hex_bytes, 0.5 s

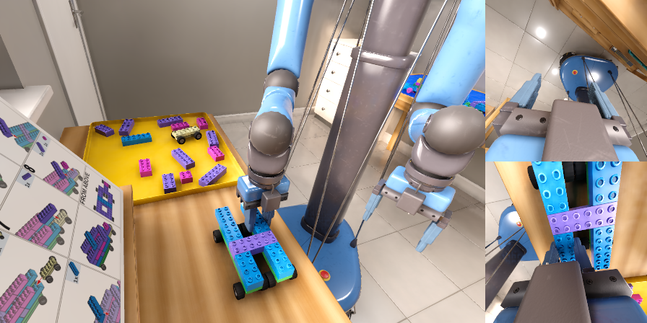R 64 424 380, 0 100 0, -93 0 -38, 31. L 337 378 340, 0 100 0, -71 0 70, 94. Base. Camera 472, 4 57 82, 100 -7 0

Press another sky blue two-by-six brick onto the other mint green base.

8198077877E680A80083A800800800800800800000800800800
